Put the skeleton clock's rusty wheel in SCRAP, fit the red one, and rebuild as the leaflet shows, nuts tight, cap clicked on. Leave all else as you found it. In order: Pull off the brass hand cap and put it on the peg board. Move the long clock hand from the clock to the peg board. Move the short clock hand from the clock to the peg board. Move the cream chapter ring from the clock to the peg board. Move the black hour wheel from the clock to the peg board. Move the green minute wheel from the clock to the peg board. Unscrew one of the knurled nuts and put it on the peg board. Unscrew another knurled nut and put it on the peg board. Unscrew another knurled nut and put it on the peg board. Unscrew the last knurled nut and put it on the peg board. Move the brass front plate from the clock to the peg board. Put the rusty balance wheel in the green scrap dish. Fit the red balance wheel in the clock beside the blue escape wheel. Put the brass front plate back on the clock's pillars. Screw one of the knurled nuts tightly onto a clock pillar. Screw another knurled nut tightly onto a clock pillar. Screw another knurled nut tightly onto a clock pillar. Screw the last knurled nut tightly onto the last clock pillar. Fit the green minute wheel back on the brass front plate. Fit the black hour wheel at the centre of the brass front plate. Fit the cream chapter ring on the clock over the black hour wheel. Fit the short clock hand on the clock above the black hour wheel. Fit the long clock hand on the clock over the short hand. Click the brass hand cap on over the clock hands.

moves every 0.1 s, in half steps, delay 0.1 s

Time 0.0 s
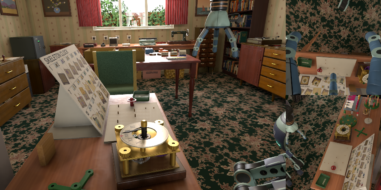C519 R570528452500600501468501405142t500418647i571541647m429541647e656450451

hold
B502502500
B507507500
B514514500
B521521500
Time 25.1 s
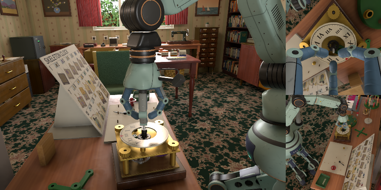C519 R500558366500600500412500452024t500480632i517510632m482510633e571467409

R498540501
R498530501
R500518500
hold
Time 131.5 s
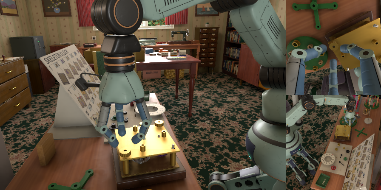C519 R489559348500600500570500571035t500475647i522513646m478513646e560480396

hold
R498522501
R498540501
R500542500
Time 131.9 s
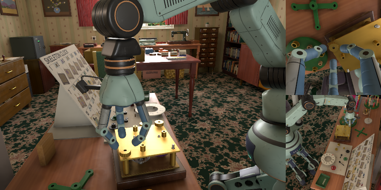C519 R489562348500600500570500571035t500475647i522513646m478513646e560480396

R500532500
R500518500
hold
hold
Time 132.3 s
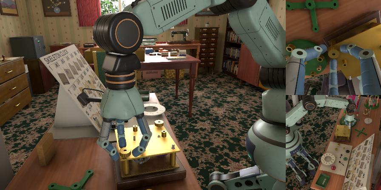C519 R489568348500600500570500571035t500475647i522513646m478513646e559481396

hold
R500500500499498498500t500506500i496498500m503498501
hold
R501500502500494500500t500506500i496498500m504498500
R501500502500484500500t500506500i496498500m505497500
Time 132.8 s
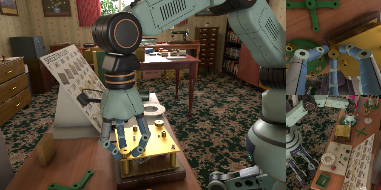C519 R489568348500600500569500572027t500480647i519511647m480511647e559482396

R500500500500448500500t500505500i496498500m505497500
R500500500500410500500t500500499i496497500m505498500
R502500499500392500500i496497500m501500499
R500500500498388501500t500507498i496498498m506497497
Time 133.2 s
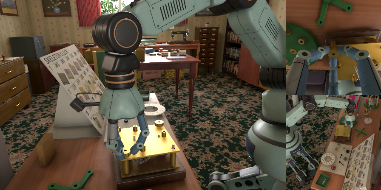C519 R489567348501600500529500596022t500481647i516509647m483509648e559482396

R500500500498386501500t500513495i490495494m511494494
R500500500499388503500t500516494i485491491m517490491
R501500502501388502500t500516493i484491491m518490490
R501500502500386500500t500515493
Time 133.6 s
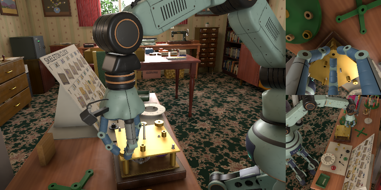C519 R489568348500600500447500585019t500483647i515508646m484509647e559482396

R499500503500388500500
R499500503498388501500m517489490
R498500501498388501500
R498500501500388500500
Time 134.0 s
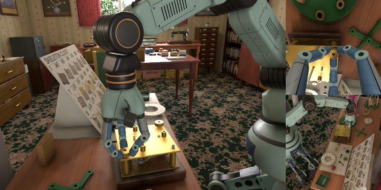C519 R490568348500600500401500517018t500484647i515508646m484509646e559481396

R498500501501388502500
R498500501499386503500
R496498502498386501500
R496500500500388500500
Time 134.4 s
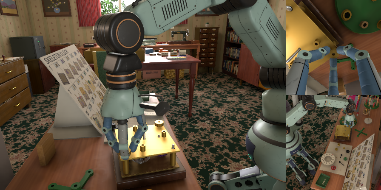C519 R490568348500600500422500438018t500484647i515508646m484509646e559481396

R497500499500388500500i484493491m516489491
R497498499498386501500
R497500499498386501500
R497500499499388503500
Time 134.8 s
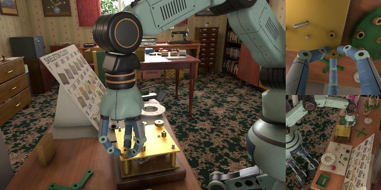C519 R490568348501600500495500400018t500484647i515509646m484509647e559482396

R496500497499388503500
R498498496498388501500
R499498498500388500500
R499500498500388500500
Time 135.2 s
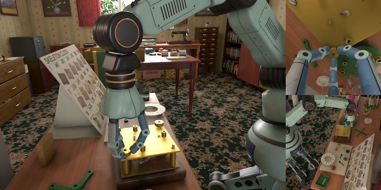C519 R489567349500600500570500429018t500484647i515509646m484509647e559481396

R501500497498386501500
R501498497498386501500
R501498497498388501500
R501500497500396500500
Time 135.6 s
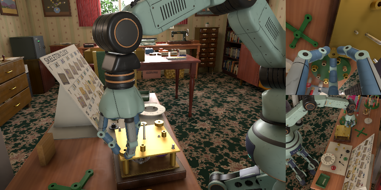C519 R489567348500600500600500506018t500484647i515509646m484509647e559482396

R502500499500434500500
R502498499500476500500
hold
hold
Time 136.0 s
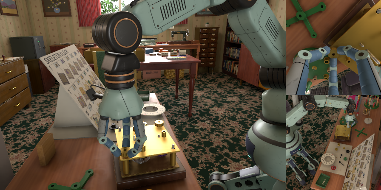C519 R489567348500600500590500545018t500484647i515509646m484509647e559482396

R502500499500504500500t500511495i488494494m513491493
R502500499500506500500t500504498i496498498m504497498
R502500499500508500500t500499500i501501500m499500500
R502500499500516500500t500497500i502502500m497502500
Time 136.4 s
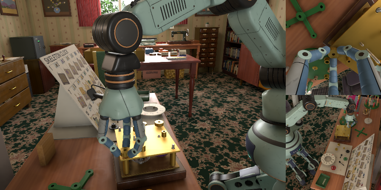C519 R489567348500600500591500542020t500483647i515509646m483509647e559482396

R502500499500552500500t500495500i504503500m496502500
R500500500500590500500t500494500i504503500m496502500
R500500500500608500500t500496500i504503500m498501500
R500500500501614497500i501500500
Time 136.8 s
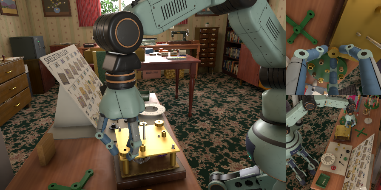C519 R489567348500600500600500496030t500477647i520512646m480512647e559481396

R500500500501612497500t500500499
R500500500500614500500
R500500500500612500500
R500500500502612499500
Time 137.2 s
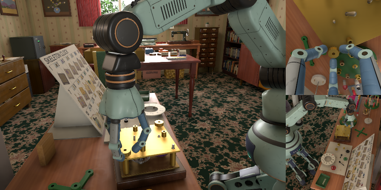C519 R489567348500600500563500422031t500476646i520512646m479512647e559481396

R500502500502612499500
R500500500500614500500
R500500500500614500500
R500500500499612498500
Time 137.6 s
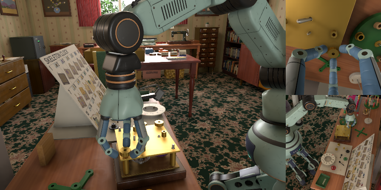C519 R489567348500600500484500401031t500476646i520512646m479512647e559481396

R500500500499612498500
R498500501502612499500
R500500500502614499500
R500500500500612500500
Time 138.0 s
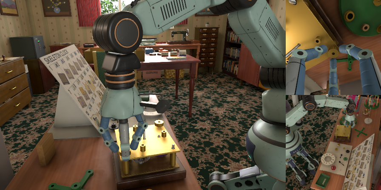C519 R489568348500600500416500446031t500476646i520512646m479512647e559482396

R500500500500614500500
R500500500500612500500
R500500500500612500500
R500500500500612500500
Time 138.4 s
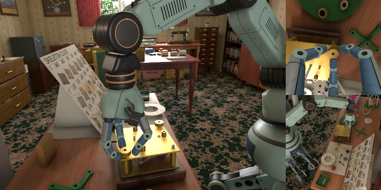C519 R489567348500600500404500527031t500476646i520512646m479512647e559482396

R500500500499614498500
R500500500499612498500
R500500500502614499500
R500500500502612499500
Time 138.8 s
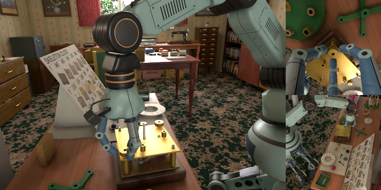C519 R489567348500600500456500590031t500476646i520512646m479512647e559482396

R500500500500614500500
R500500500500614500500
R500500500502614499500
R500500500502606499500
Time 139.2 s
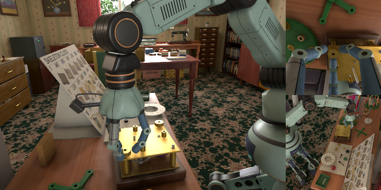C519 R489567348500600500538500592031t500476646i520512646m479512647e559481396

R500500500500566500500
R500500500500524500500
R500500500
R500500500500500500500
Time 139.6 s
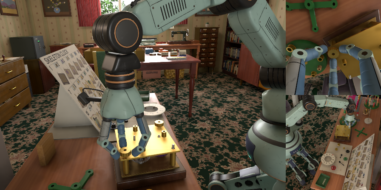C519 R489567348500600500571500570031t500476646i520512646m479512647e559482396

Rt500504500i496498500m505497499
R500500500500496500500
R500500500500484500500t500504500i496498500m505498500
R500500500500448500500t500504500i496498500m500501500
R500500500498410501500t500504500i496498500m499501500
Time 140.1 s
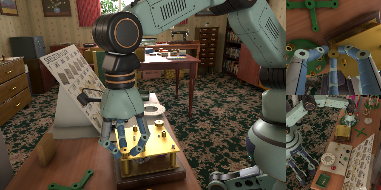C519 R489567348500600500568500574023t500480646i517510646m483510647e559482396

R500502500498390501500t500500501i500499499m502500499
R500502500501386502500t500503498i495496497m507496497
R500500500501386502500t500508496i490493495m512493495
R500500500500386500500t500511495i487491493m514492493
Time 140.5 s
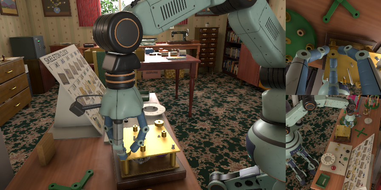C519 R489567348500600500500500600021t500481647i515510646m483510646e559481396

R500500500500388500500
R500500500498386501500t500510495i489491493
R500500500498384501500
R500500500500386500500
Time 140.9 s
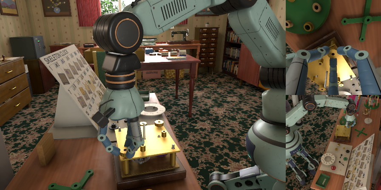C519 R489568348500600500425500566019t500482646i514509646m484509646e559481396

R500500500500386500500
R500498500500388500500
R500498500500388500500
R500500500500388500500
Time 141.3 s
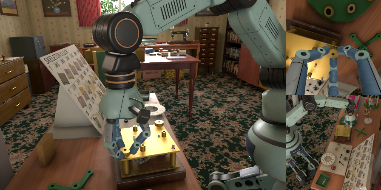C519 R489567348500600500401500487019t500482646i514509646m485509646e559482396

R500500500498386501500
R500498500498386501500
R500498500501388502500
R498500501501388502500
